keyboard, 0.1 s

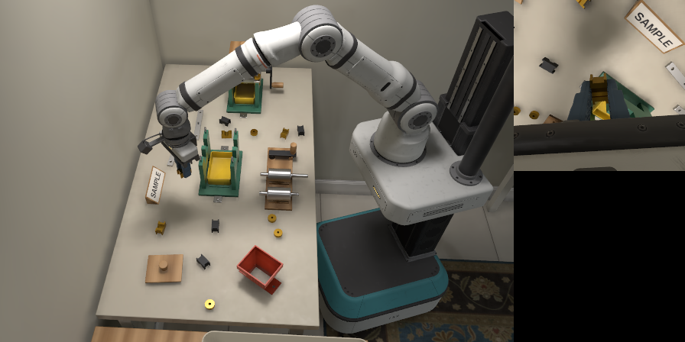R -203 987 813, 1 100 0, -63 1 77, 19. Base. Camera 1142, 0 77 63, 100 1 0

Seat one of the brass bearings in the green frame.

> d18 r8 w18 q6 x8
